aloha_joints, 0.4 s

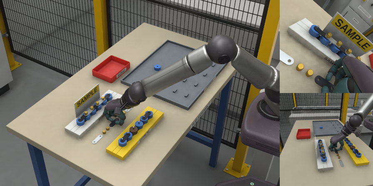R joints -42 51 -17 78 -24 24 59, 637 294 0, 0 0 -100, 100 -8 0, 6, tips 18 32 107, 18 60 108, 7 45 63, -10 43 56, -22 42 51. Torso joints 644. Camera -27 1287 1125, 37 -68 -63, -88 -48 0
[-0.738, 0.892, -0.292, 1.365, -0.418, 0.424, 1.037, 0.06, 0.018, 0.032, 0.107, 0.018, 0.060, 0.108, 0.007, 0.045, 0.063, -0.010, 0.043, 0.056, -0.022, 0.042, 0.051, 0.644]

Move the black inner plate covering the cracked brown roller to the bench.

[-0.742, 0.901, -0.298, 1.368, -0.419, 0.413, 1.046, 0.00, 0.018, 0.037, 0.104, 0.019, 0.054, 0.105, 0.007, 0.045, 0.063, -0.011, 0.043, 0.055, -0.022, 0.041, 0.051, 0.644]
